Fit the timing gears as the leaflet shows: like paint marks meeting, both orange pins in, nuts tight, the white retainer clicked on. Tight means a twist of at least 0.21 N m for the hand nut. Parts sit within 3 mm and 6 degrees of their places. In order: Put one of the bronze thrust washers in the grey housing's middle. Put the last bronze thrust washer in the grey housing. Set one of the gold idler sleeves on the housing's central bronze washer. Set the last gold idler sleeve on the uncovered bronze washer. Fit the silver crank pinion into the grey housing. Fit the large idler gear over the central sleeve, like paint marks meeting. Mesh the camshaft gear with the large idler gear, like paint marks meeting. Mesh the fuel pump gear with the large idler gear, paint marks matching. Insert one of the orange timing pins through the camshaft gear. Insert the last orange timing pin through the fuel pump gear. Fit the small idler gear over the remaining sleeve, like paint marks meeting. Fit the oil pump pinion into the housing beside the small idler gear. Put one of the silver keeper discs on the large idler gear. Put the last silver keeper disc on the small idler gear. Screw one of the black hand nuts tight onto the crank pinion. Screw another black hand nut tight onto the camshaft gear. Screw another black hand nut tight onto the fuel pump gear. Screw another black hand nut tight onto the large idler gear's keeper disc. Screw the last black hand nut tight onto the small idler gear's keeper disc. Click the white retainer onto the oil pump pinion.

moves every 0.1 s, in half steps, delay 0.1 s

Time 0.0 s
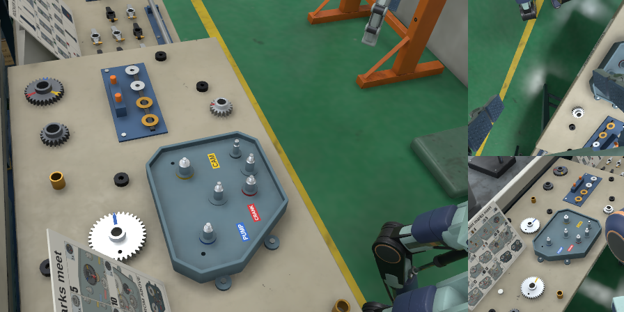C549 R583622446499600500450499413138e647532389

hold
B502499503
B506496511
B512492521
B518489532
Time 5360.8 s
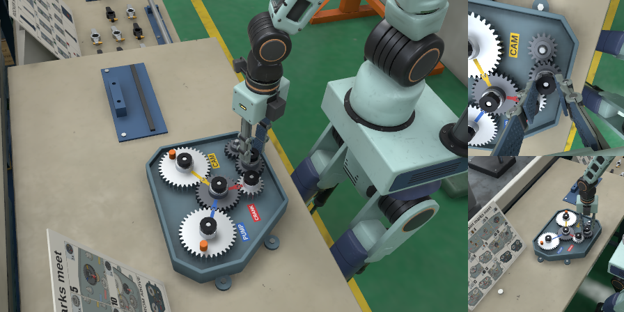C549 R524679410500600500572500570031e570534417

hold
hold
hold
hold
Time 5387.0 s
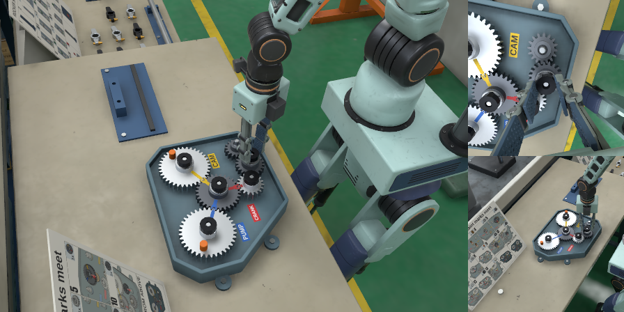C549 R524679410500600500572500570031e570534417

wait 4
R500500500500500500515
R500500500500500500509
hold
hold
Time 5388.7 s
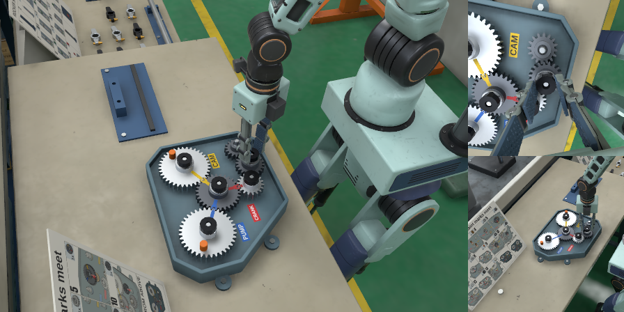C549 R524679410500600500572500570032e570534417

hold
hold
hold
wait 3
R500500500500500500514
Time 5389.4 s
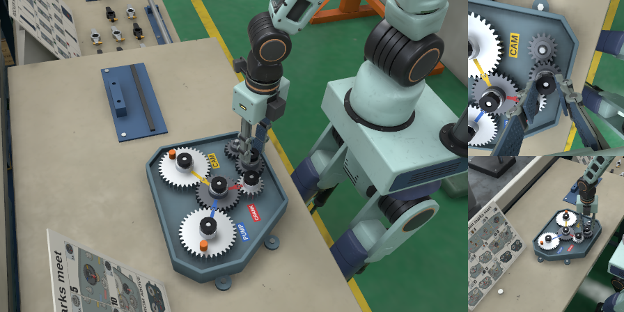C549 R524679410500600500572500570031e570534417

R500500500500500500509
hold
hold
hold
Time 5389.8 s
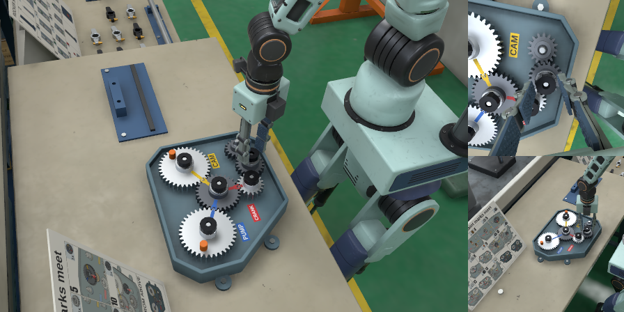C549 R524679410500600500572500570040e570534417

hold
hold
hold
R500500500500500500478
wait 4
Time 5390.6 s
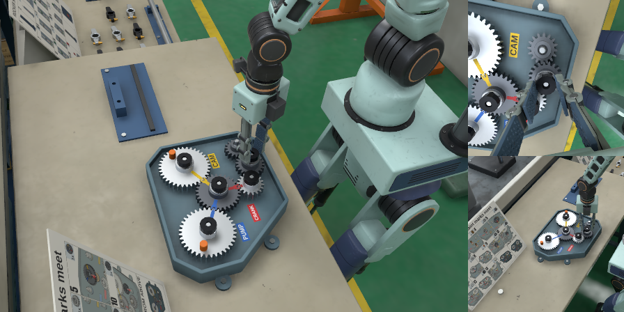C549 R524679410500600500572500570032e570534417

hold
hold
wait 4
R500500500500500500515
R500500500500500500509
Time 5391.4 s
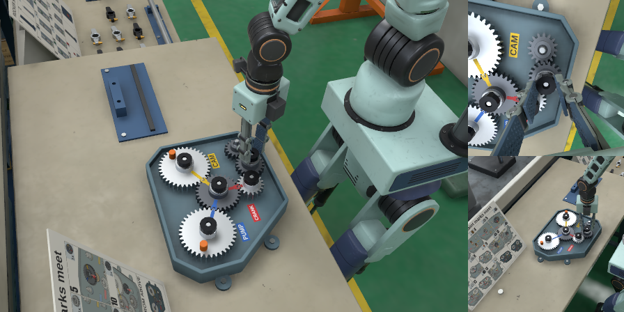C549 R524679410500600500572500570031e570534417

hold
hold
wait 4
R500500500500500500478
hold
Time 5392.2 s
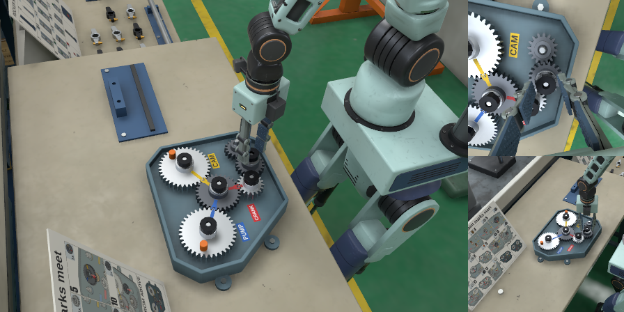C549 R524679410500600500572500570040e570534417

hold
hold
hold
hold
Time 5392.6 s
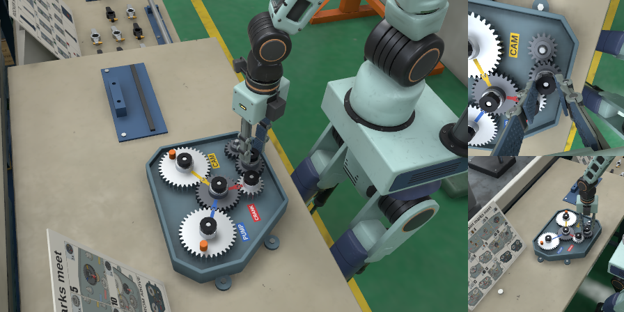C549 R524679410500600500572500570032e570534417

hold
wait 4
R500500500500500500515
R500500500500500500509
hold
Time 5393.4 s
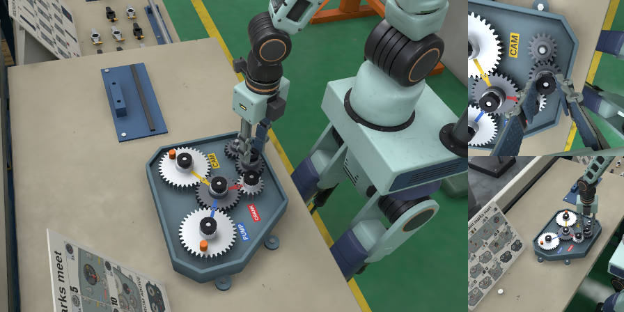C549 R524679410500600500572500570037e570534417

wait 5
R500500500500500500478
hold
hold
hold
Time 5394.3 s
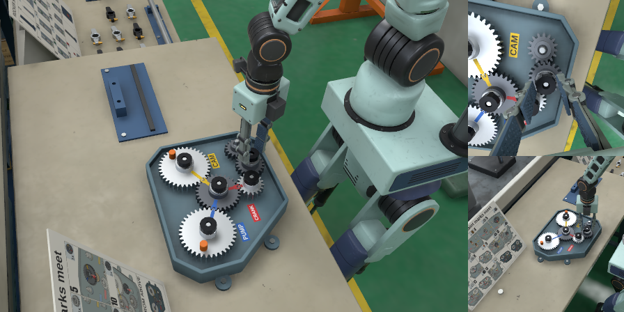C549 R524679410500600500572500570033e570534417

hold
hold
hold
hold
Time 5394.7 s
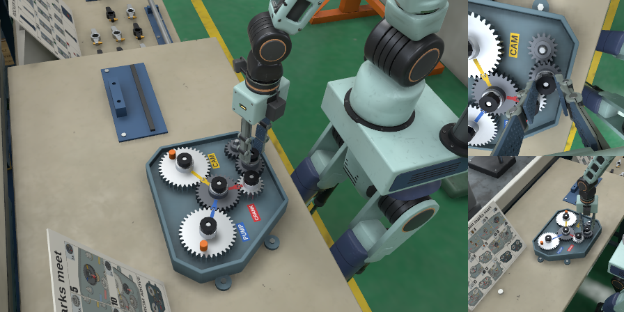C549 R524679410500600500572500570031e570534417

hold
hold
hold
R500500500500500500515
R500500500500500500509
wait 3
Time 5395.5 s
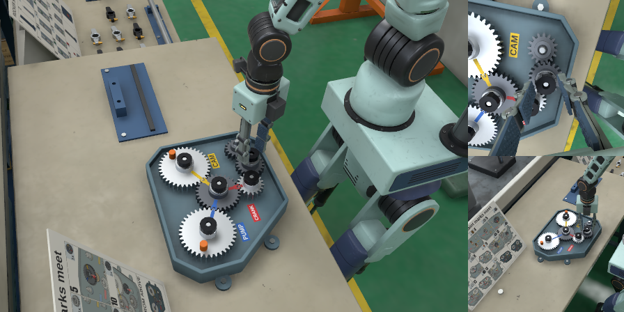C549 R524679410500600500572500570041e570534417

hold
hold
hold
R500500500500500500478
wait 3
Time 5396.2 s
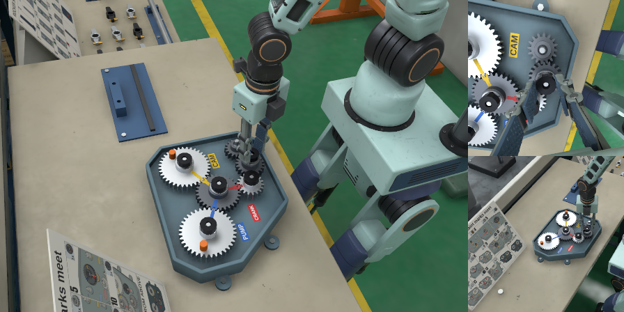C549 R524679410500600500572500570032e570534417

hold
hold
hold
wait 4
R500500500500500500515
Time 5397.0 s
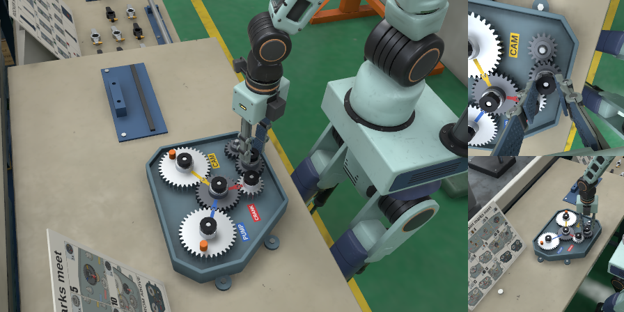C549 R524679410500600500572500570031e570534417

R500500500500500500509
hold
hold
hold
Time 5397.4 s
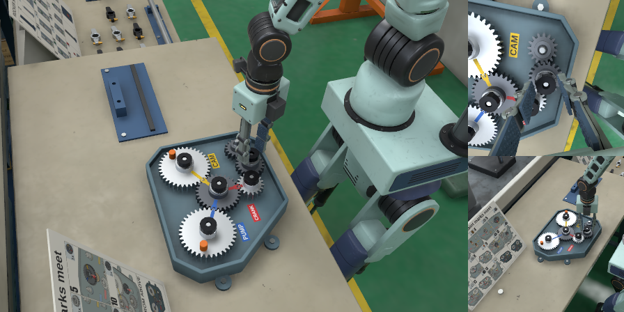C549 R524679410500600500572500570041e570534417

hold
hold
hold
R500500500500500500478
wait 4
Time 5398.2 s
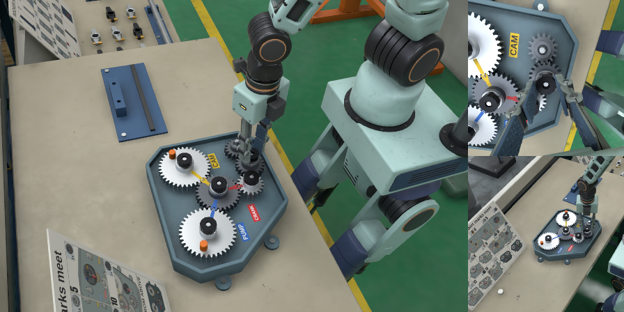C549 R524679410500600500572500570032e570534417

hold
hold
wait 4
R500500500500500500514
R500500500500500500509
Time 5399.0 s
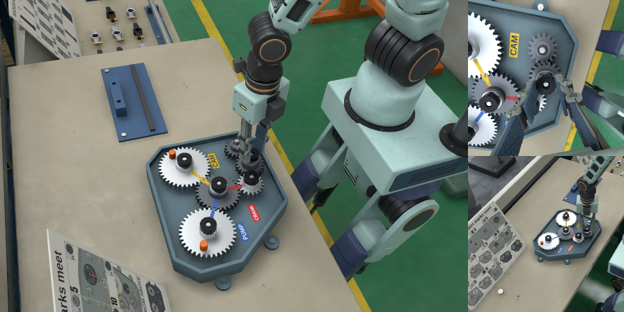C549 R524679410500600500572500570031e570534417

hold
hold
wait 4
R500500500500500500478
hold
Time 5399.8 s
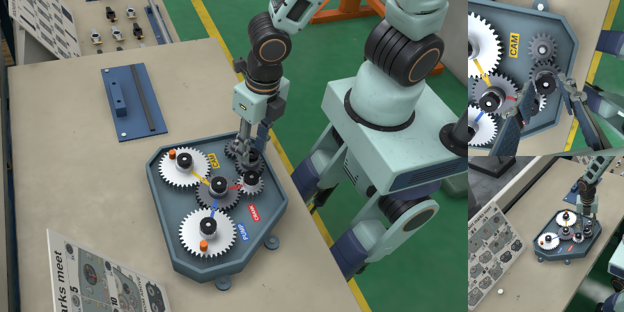C549 R524679410500600500572500570041e570534417

hold
hold
hold
hold
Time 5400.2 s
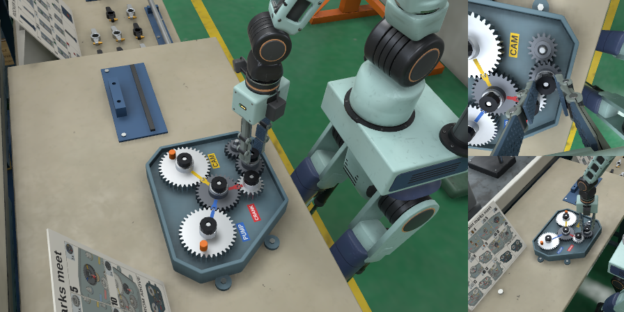C549 R524679410500600500572500570032e570534417

hold
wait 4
R500500500500500500515
R500500500500500500509
hold
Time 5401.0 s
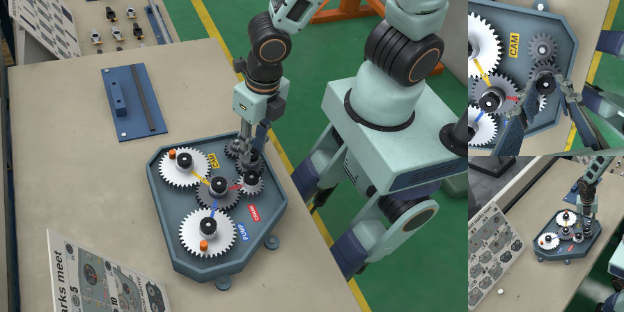C549 R524679410500600500572500570033e570534417

hold
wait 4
R500500500500500500478
hold
hold
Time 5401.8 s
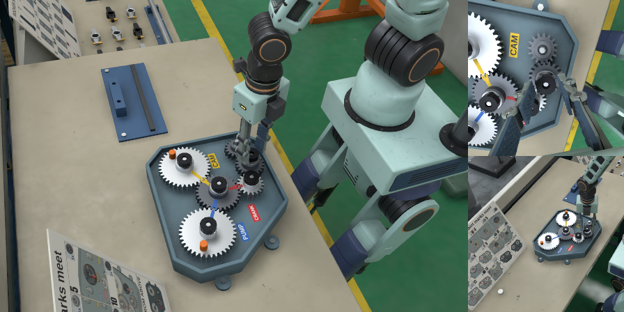C549 R524679410500600500572500570038e570534417

hold
hold
hold
hold
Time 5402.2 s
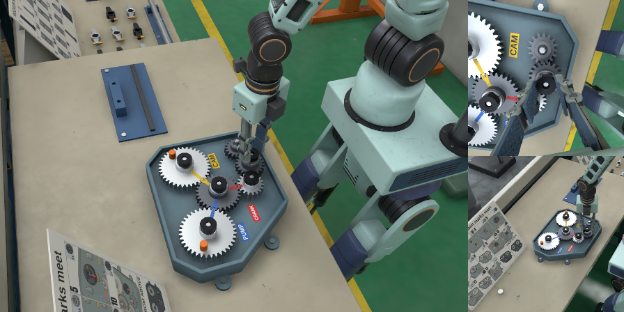C549 R524679410500600500572500570031e570534417

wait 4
R500500500500500500515
R500500500500500500509
hold
hold
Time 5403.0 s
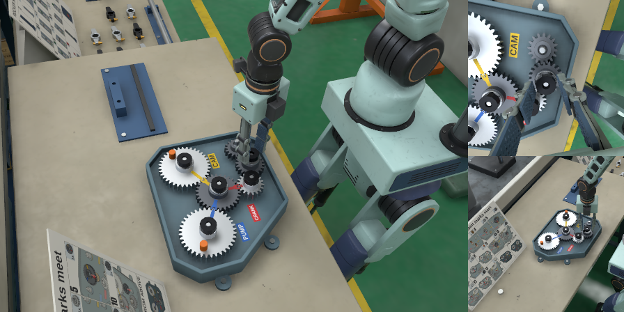C549 R524679410500600500572500570041e570534417

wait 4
R500500500500500500478
hold
hold
hold
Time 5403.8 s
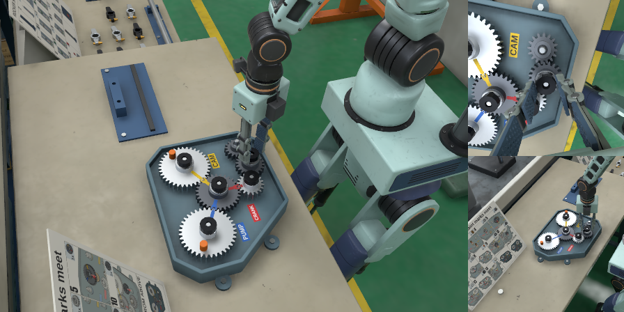C549 R524679410500600500572500570032e570534417

hold
hold
hold
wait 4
R500500500500500500514
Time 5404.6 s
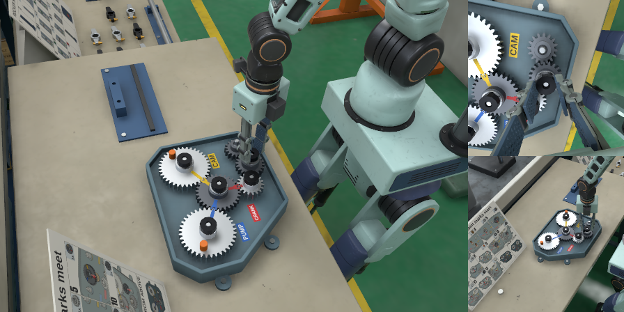C549 R524679410500600500572500570031e570534417

R500500500500500500509
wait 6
R500500500500500500478
hold
hold
hold
hold
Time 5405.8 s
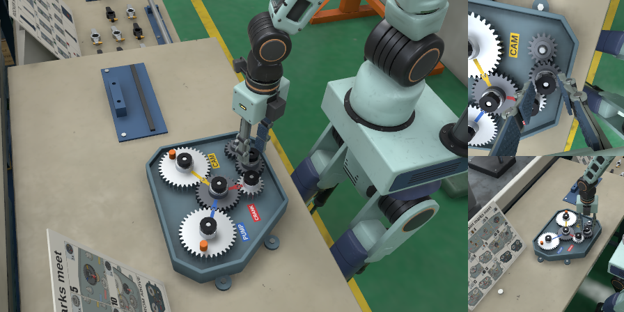C549 R524679410500600500572500570041e570534417

hold
hold
hold
hold
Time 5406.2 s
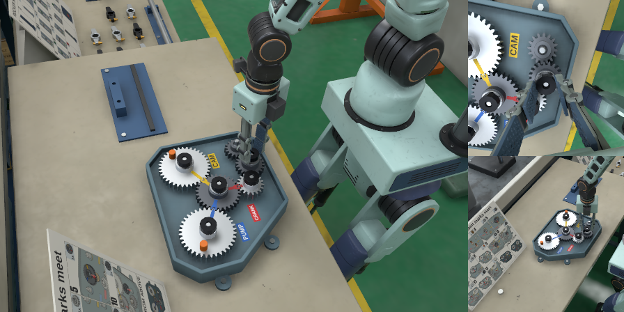C549 R524679410500600500572500570032e570534417

hold
hold
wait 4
R500500500500500500514
R500500500500500500509
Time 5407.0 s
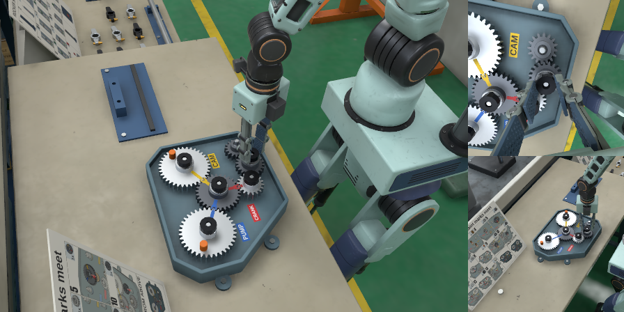C549 R524679410500600500572500570031e570534417

hold
hold
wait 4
R500500500500500500478
hold
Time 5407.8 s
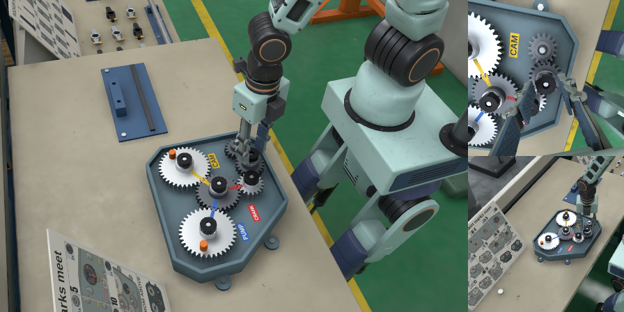C549 R524679410500600500572500570040e570534417

hold
hold
hold
hold
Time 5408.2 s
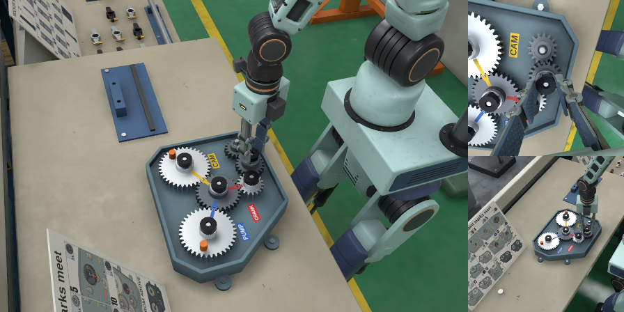C549 R524679410500600500572500570031e570534417

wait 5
R500500500500500500514
R500500500500500500509
hold
hold
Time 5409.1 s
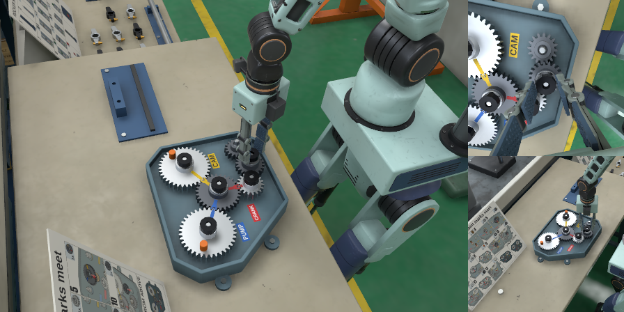C549 R524679410500600500572500570040e570534417

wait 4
R500500500500500500478
hold
hold
hold
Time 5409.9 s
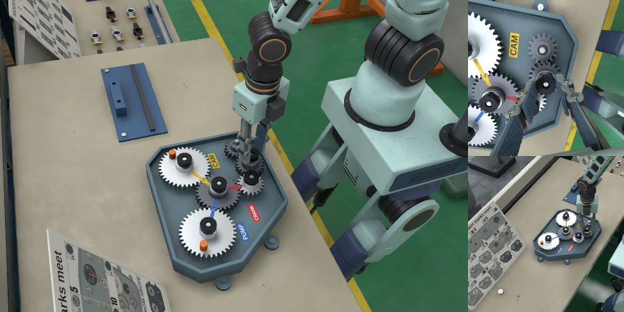C549 R524679410500600500572500570032e570534417

hold
hold
hold
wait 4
R500500500500500500514
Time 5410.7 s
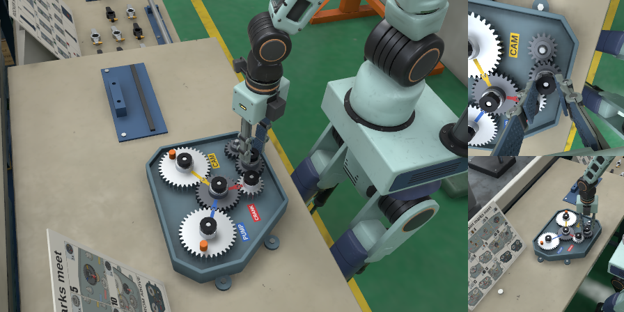C549 R524679410500600500572500570031e570534417

R500500500500500500509
hold
hold
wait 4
R500500500500500500478
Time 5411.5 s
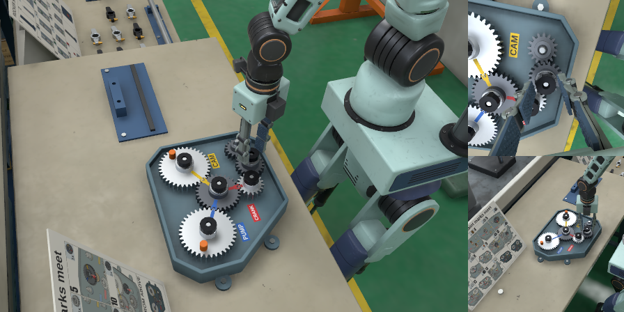C549 R524679410500600500572500570041e570534417

hold
hold
hold
hold
